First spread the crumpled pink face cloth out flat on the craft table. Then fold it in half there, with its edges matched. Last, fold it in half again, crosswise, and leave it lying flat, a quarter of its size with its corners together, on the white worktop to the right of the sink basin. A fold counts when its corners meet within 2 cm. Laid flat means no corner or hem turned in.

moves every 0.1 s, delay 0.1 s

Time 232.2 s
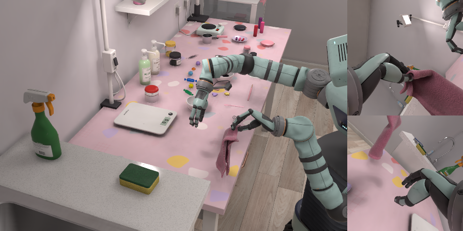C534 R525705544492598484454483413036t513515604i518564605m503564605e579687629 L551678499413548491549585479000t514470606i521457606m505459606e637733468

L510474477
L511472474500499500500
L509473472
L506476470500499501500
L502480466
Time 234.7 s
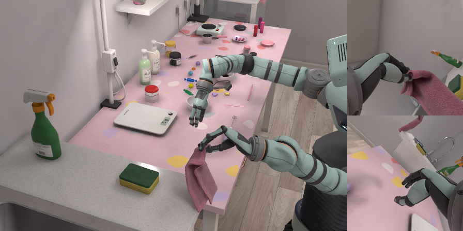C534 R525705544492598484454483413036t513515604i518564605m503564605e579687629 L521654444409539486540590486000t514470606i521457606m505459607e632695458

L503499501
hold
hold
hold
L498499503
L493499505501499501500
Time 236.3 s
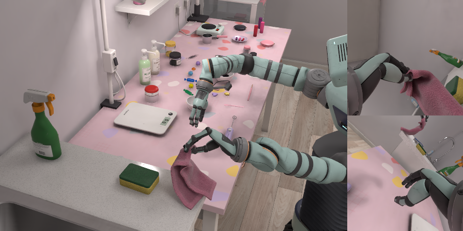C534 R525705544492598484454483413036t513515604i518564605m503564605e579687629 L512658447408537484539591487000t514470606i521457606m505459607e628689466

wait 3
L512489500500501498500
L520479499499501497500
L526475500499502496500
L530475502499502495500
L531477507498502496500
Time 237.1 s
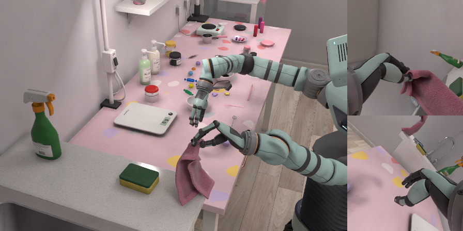C534 R525705544492598484454483413036t513515604i518564605m503564605e579687629 L518651446410541485543589486000t514470606i521457606m505459607e630690462

L529483513499503497500
L525490521499503497500
L523496528
L521500532500501499500
L520502533500501499500
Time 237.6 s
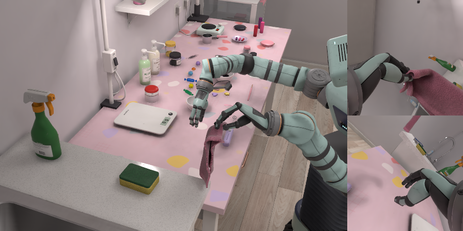C534 R525705544492598484454483413036t513515604i518564605m503564605e579687629 L534644457412546486548586482000t514470606i521457606m505459607e633698456

L520502533500502498500
L520503533
L519507531499501499500
L518512529i495513494
L517518527500501498500
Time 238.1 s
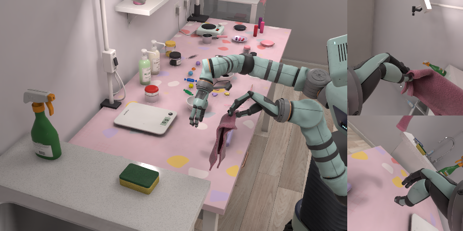C534 R525705544492598484454483413036t513515604i518564605m503564605e579687629 L544648475413547487549585481000t514470606i521458606m505459607e633707458

L516522525
L516523524499500498500i493512495
L516523523e501525511
L515523523500500498500
L515524523
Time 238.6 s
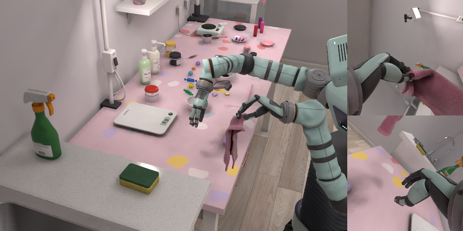C534 R525705544492598484454483413036t513515604i518564605m503564605e579687629 L553661489414550487552583480000t514471606i523459605m505460607e633720463

L514523522499501499500
L512523518499501499500
L509523512500500499500
L506521507500500499500
L503516504
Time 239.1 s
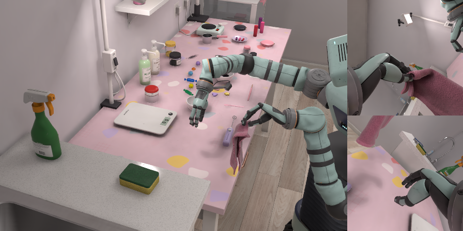C534 R525705544492598484454483413036t513515604i518564605m503564605e579687629 L558675498415551487553582480000t514471606i523459605m505460607e637732467

L502512502
L502506501
hold
hold
hold
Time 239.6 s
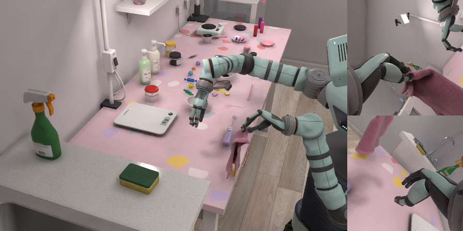C534 R525705544492598484454483413036t513515604i518564605m503564605e579687629 L559680500415552487553582479000t514471606i523459605m505460606e638735468

hold
hold
L502498498
hold
hold
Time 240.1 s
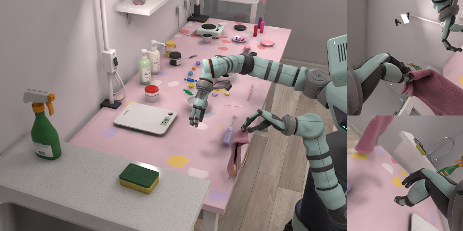C534 R525705544492598484454483413036t513515604i518564605m503564605e579687629 L559680499415552487553582479000t514471606i523459605m505460606e638735467

hold
L501498500
hold
hold
hold
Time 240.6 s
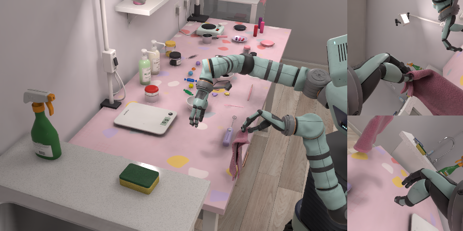C534 R525705544492598484454483413036t513515604i518564605m503564605e579687629 L559680499415552487553582479000t514471606i523459605m505460606e638734467

hold
hold
hold
hold
hold
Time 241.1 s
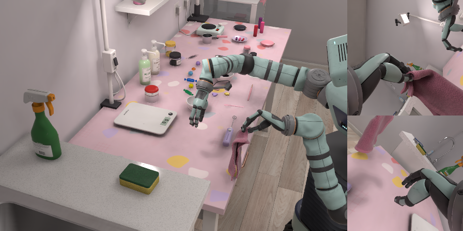C534 R525705544492598484454483413036t513515604i518564605m503564605e579687629 L559680499415552487553582479000t514471606i523459605m505460606e638734467

hold
hold
hold
hold
hold
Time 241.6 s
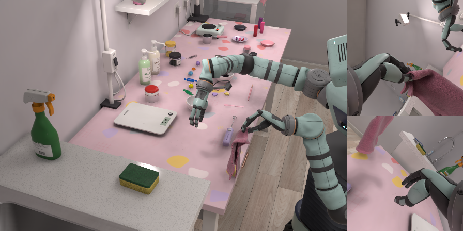C534 R525705544492598484454483413036t513515604i518564605m503564605e579687629 L559680499415552487553582479000t514471606i523459605m505460606e638734467

hold
hold
hold
hold
hold
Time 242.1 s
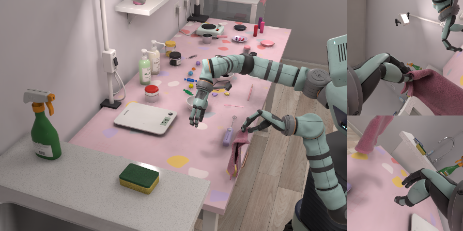C534 R525705544492598484454483413036t513515604i518564605m503564605e579687629 L559680499415552487553582479000t514471606i523459605m505460606e638734467

hold
hold
hold
hold
hold
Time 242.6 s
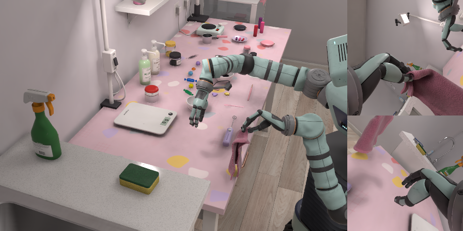C534 R525705544492598484454483413036t513515604i518564605m503564605e579687629 L559680499415552487553582479000t514471606i523459605m505460606e638734467

hold
hold
L496506502500501500500
L490513504500503500500
L486514505500503499500
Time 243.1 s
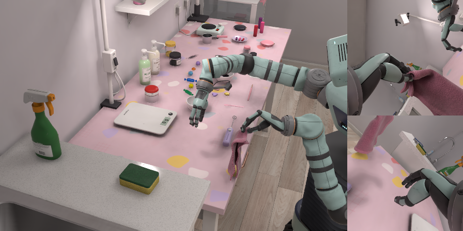C534 R525705544492598484454483413036t513515604i518564605m503564605e579687629 L558681500415552488553582479000t514471606i523459605m505460606e639735467

L484512506
L482510508499501499500
L481509508499500499500
L481509508499500498500
L482510508
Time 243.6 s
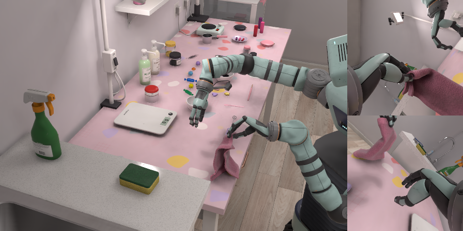C534 R525705544492598484454483413036t513515604i518564605m503564605e579687629 L546690504417554489555580477000t515471607i523459605m505460606e637735471

L482510507499500498500
L482511507
L483512507499500499500
L484513507499500498500
L484513507
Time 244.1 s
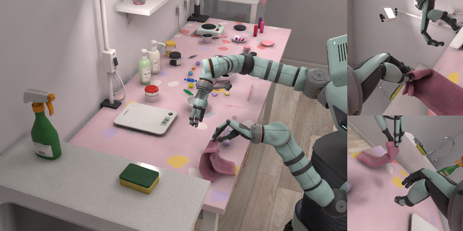C534 R525705544492598484454483413036t513515604i518564605m503564605e579687629 L536696508418556488557578475000t515471607i523459605m505460606e635734474

L485514506499500498500
L486515506
L487514505500500498500
L490511504499500498500
L494508504
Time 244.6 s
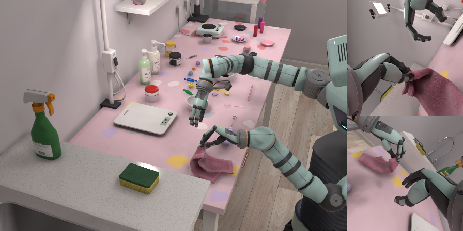C534 R525705544492598484454483413036t513515604i518564605m503564605e579687629 L526706511421560487561575474000t515471607i523459605m505460606e632732480

L497503502
hold
L502498499
hold
hold
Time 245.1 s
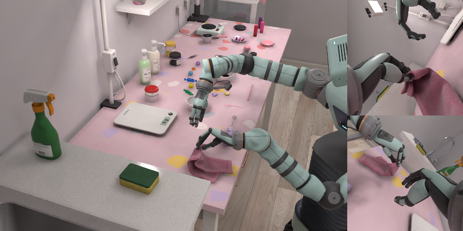C534 R525705544492598484454483413036t513515604i518564605m503564605e579687629 L525708512421560487561575474000t515471607i523459605m505460606e632732480

hold
L504488499e498493495
L506477498501500501500
L507472497501500502500
L507470498501500503500
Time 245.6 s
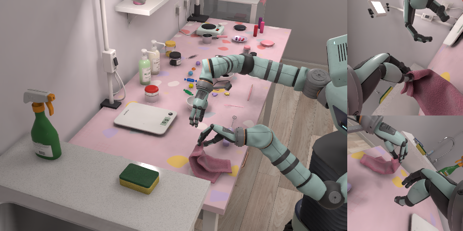C534 R525705544492598484454483413036t513515604i518564605m503564605e579687629 L526701511420559487560576474000t515471607i523459605m505460606e631729479

L505470498501500503500
L504470498501500503500
L504470499501500502500
L502471500501500502500
L496476502501500503500
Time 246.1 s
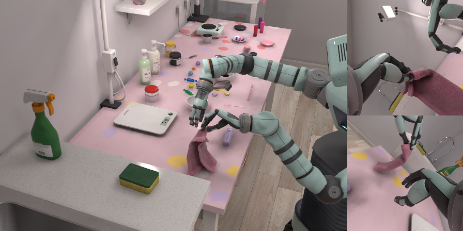C534 R525705544492598484454483413036t513515604i518564605m503564605e579687629 L528685511418556489557579476000t514471607i523459605m505460606e628722479

L490481505501500504500
L485488506501500503500
L483495507501500502500e494482506
L487500506e496485502
L492503503e498492501
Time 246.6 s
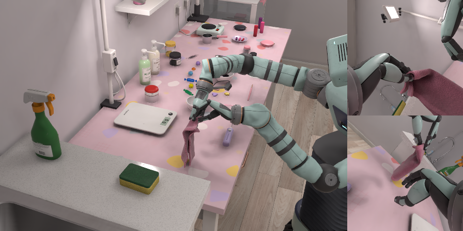C534 R525705544492598484454483413036t513515604i518564605m503564605e579687629 L519680514415552489553581477000t514471607i523459605m505460606e625713482

L497502501e499496501
L500500500
hold
hold
hold
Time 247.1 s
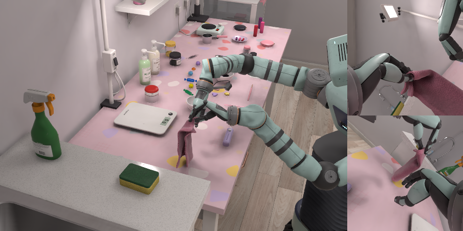C534 R525705544492598484454483413036t513515604i518564605m503564605e579687629 L518681515415552489553582477000t514471607i523459605m505460606e625712483

hold
hold
hold
hold
hold
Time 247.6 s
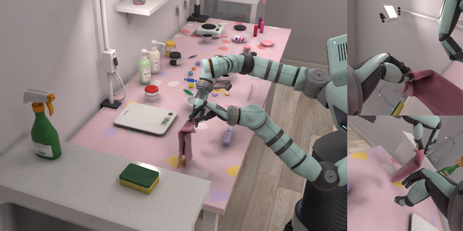C534 R525705544492598484454483413036t513515604i518564605m503564605e579687629 L518681515415552489553582477000t514471607i523459605m505460606e625712483

hold
hold
hold
hold
hold
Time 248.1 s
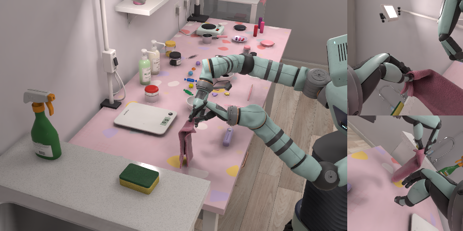C534 R525705544492598484454483413036t513515604i518564605m503564605e579687629 L518681515415552489553582477000t514471607i523459605m505460606e625712483

hold
hold
hold
hold
hold
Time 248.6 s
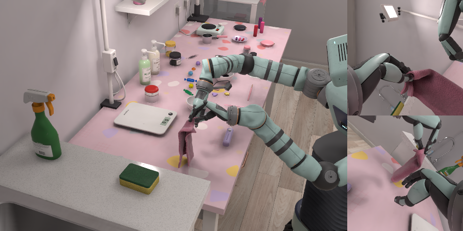C534 R525705544492598484454483413036t513515604i518564605m503564605e579687629 L518681515415552489553582477000t514471607i523459605m505460606e625712483

hold
hold
hold
hold
hold
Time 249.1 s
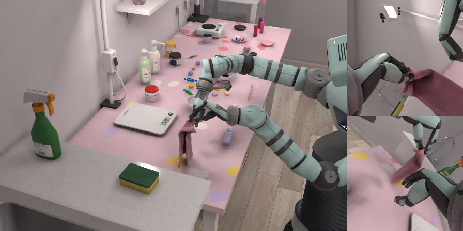C534 R525705544492598484454483413036t513515604i518564605m503564605e579687629 L518681515415552489553582477000t514471607i523459605m505460606e625712483

hold
hold
hold
hold
hold
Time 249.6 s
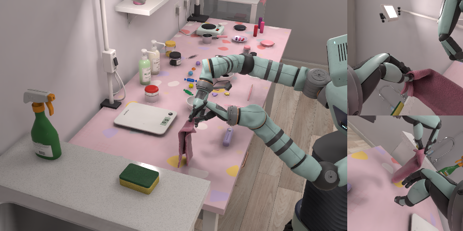C534 R525705544492598484454483413036t513515604i518564605m503564605e579687629 L518681515415552489553582477000t514471607i523459605m505460606e625712483

hold
hold
hold
hold
hold
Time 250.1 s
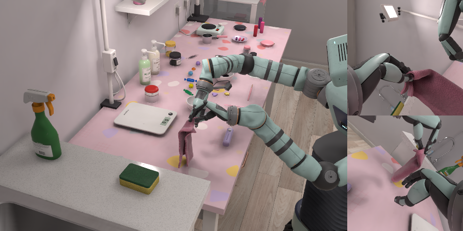C534 R525705544492598484454483413036t513515604i518564605m503564605e579687629 L518681515415552489553582477000t514471607i523459605m505460606e625712483

hold
hold
hold
hold
hold
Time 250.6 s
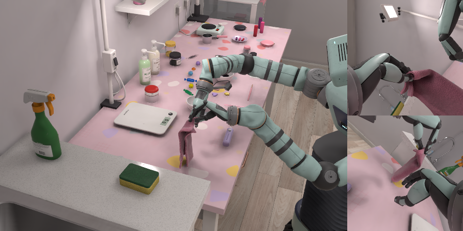C534 R525705544492598484454483413036t513515604i518564605m503564605e579687629 L518681515415552489553582477000t514471607i523459605m505460606e625712483

L508505497
L514512495
L518513493
L520512492
L522511491
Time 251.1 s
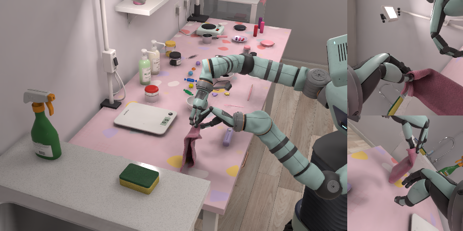C534 R525705544492598484454483413036t513515604i518564605m503564605e579687629 L525688512415552489553582477000t514471607i523459605m505460606e628722478

L522510491
L522510491
L522511492
L520512492
L519513492
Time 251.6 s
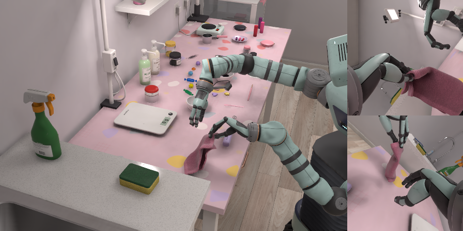C534 R525705544492598484454483413036t513515604i518564605m503564605e579687629 L535694508415552490553582477000t514471607i523459605m505460606e634731473

L520514492
L519515492
L517516493e516515489
L517517494
L516517494
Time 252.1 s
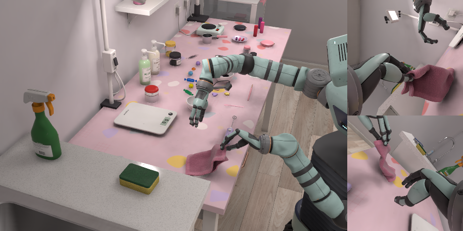C534 R525705544492598484454483413036t513515604i518564605m503564605e579687629 L546704504415552489553582477000t514471607i523459605m505460606e644742467

L514517494
L511514495
L509510497
L506504498
hold
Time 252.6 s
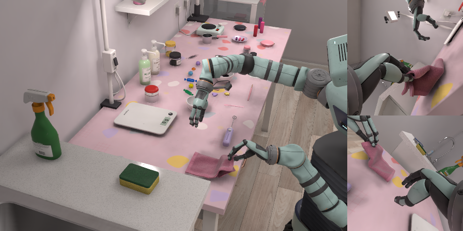C534 R525705544492598484454483413036t513515604i518564605m503564605e579687629 L551712502415552490553582477000t514471607i523459605m505460606e651748465

hold
hold
L505505498501500501500
L509511497501500502500
L511514496501500503500
L511514496501500503500
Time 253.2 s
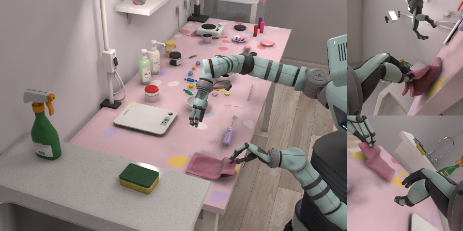C534 R525705544492598484454483413036t513515604i518564605m503564605e579687629 L554715501414551490551583478000t514471607i523459605m505460607e656753465

L511515496501500503500
L510515496502501503500
L508513497502501503500
L507510497501500502500
hold
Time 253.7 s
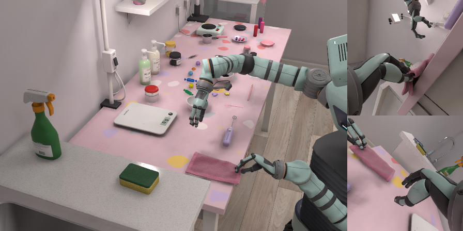C534 R525705544492598484454483413036t513515604i518564605m503564605e579687629 L558724499412546492547586480000t514471606i523459605m505460607e665759466

L502500500500500501500
L501499500
hold
R501499498t500503500i500497500m500498500
R501502489501500499500t500505500i500495500m500496500
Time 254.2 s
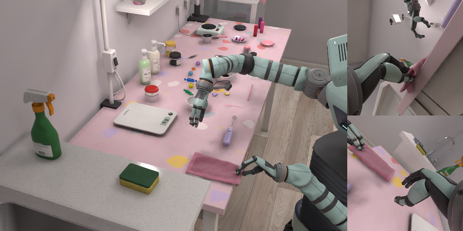C534 R525705544492598484454483413036t513515604i518564605m503564605e579687628 L559725499411545492546587480000t514471606i523459605m505460607e666760467

R501504479502499499500i500495500m500496500
R500506474503499499500t500504500i500495500m500496500
R500506473502499499500t500503500i500495500m500496500
R501506474502499500500t500503500i500495500m500496500
R501506475502499500500t500503500i500495500m500496500
